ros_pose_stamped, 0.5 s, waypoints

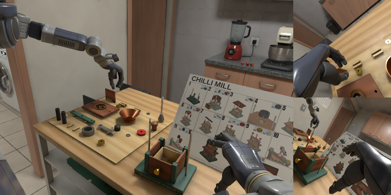R 580 -139 1033, 5 65 -75, 26 72 64, 96, tips 15 -12 123, 21 106 124, 4 106 125, -13 107 122, -28 104 102. L 466 521 1011, -1 -1 -100, -83 -56 2, 17, tips 15 -31 124, 24 -63 126, 6 -63 125, -10 -41 66, -21 -39 60. Base. Camera 269 -473 1392, 31 86 -40, 94 -33 3
right_pose: {position: {x: 0.5797, y: -0.1390, z: 1.0330}, orientation: {x: -0.131, y: -0.927, z: -0.350, w: 0.022}}
right_gripper: {position: 0.0960}
right_thumb: {thumb_x: 0.0149, thumb_y: -0.0120, thumb_z: 0.1231}
right_index: {index_x: 0.0211, index_y: 0.1057, index_z: 0.1242}
right_middle: {middle_x: 0.0039, middle_y: 0.1063, middle_z: 0.1253}
right_ring: {ring_x: -0.0125, ring_y: 0.1067, ring_z: 0.1216}
right_little: {little_x: -0.0281, little_y: 0.1044, little_z: 0.1022}
left_pose: {position: {x: 0.4657, y: 0.5208, z: 1.0108}, orientation: {x: 0.882, y: -0.471, z: -0.004, w: 0.007}}
left_gripper: {position: 0.0175}
left_thumb: {thumb_x: 0.0150, thumb_y: -0.0307, thumb_z: 0.1245}
left_index: {index_x: 0.0238, index_y: -0.0628, index_z: 0.1256}
left_middle: {middle_x: 0.0065, middle_y: -0.0635, middle_z: 0.1250}
left_ring: {ring_x: -0.0100, ring_y: -0.0407, ring_z: 0.0660}
left_little: {little_x: -0.0209, little_y: -0.0389, little_z: 0.0597}
base: {forward: 0.0000, left: 0.0000, turn_left: 0.000}

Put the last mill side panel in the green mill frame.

right_pose: {position: {x: 0.5801, y: -0.1391, z: 1.0340}, orientation: {x: -0.131, y: -0.927, z: -0.350, w: 0.022}}
left_pose: {position: {x: 0.4577, y: 0.6013, z: 0.9976}, orientation: {x: 0.878, y: -0.478, z: 0.005, w: 0.001}}
left_gripper: {position: 0.0174}
left_thumb: {thumb_x: 0.0149, thumb_y: -0.0306, thumb_z: 0.1244}
left_index: {index_x: 0.0239, index_y: -0.0630, index_z: 0.1256}
left_middle: {middle_x: 0.0065, middle_y: -0.0629, middle_z: 0.1255}
left_ring: {ring_x: -0.0100, ring_y: -0.0408, ring_z: 0.0656}
left_little: {little_x: -0.0214, little_y: -0.0389, little_z: 0.0598}
